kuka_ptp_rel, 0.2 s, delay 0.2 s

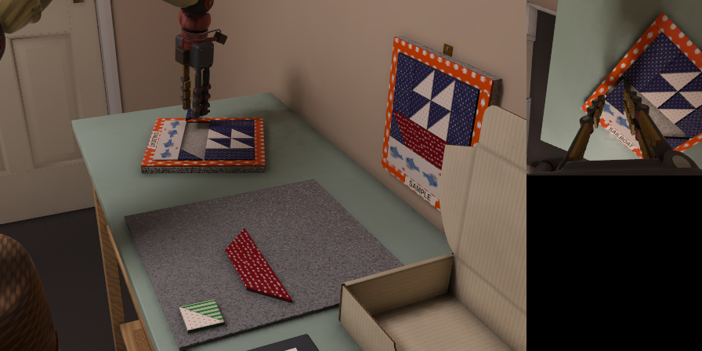R joints -41 42 15 57 8 63 -168, 590 541 73, -4 13 -99, 43 -89 -13, 39. Torso joints 119. Base. Camera 271 -937 653, 29 84 -46, 95 -32 0

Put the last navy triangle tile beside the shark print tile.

PTP_REL {A1 0.00, A2 0.22, A3 -0.01, A4 -0.16, A5 0.00, A6 -0.04, A7 -0.01}
GRIP(35.6)
